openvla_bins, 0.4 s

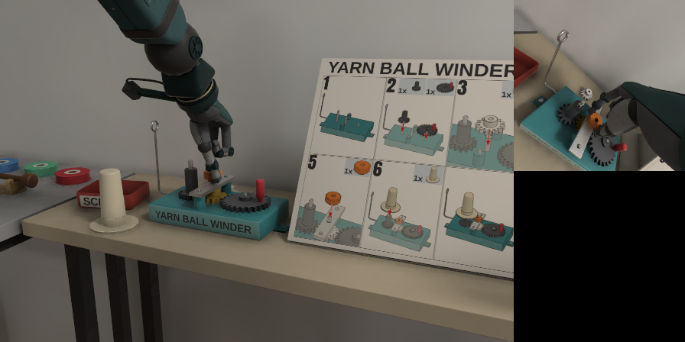R -73 0 875, 2 96 27, 44 -25 86, 4, tips -1 33 125, 30 59 126, 7 44 72. Base. Camera 1062, -2 -96 -27

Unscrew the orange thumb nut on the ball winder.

128 128 128 128 128 128 50 137 120 128 120 136 128 128 128 128 128 128 128
